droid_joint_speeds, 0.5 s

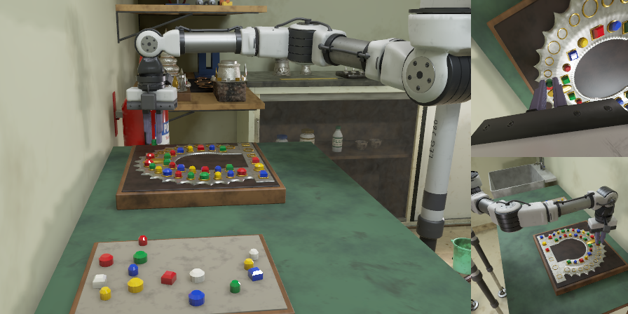R joints 74 96 -93 72 96 -90 -78, 733 -380 86, 0 0 -100, -97 24 0, 13. Torso joints 595. Base. Camera 743 753 364, -17 -94 -28, -98 18 1

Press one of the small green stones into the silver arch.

[0.00, -0.03, -0.01, -0.02, -0.03, 0.02, -0.01, 1.00, 0.000, 0.000, 0.000, 0.000]
